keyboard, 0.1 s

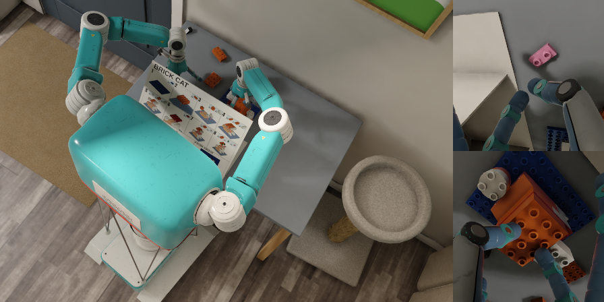R 238 1631 914, 2 100 0, -81 1 58, 23, tips 0 -19 123, 77 0 121, 0 18 122, -77 0 122. L -9 1669 994, 3 96 -26, -10 26 96, 4, tips 0 9 123, 96 0 108, 0 -9 123, -92 0 112. Base. Camera 1732, 10 92 39, 99 -11 0

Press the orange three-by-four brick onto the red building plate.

R> r2 z2 thumb 0 -3 2 index 4 0 -3 middle 0 5 2 ring -4 0 -3
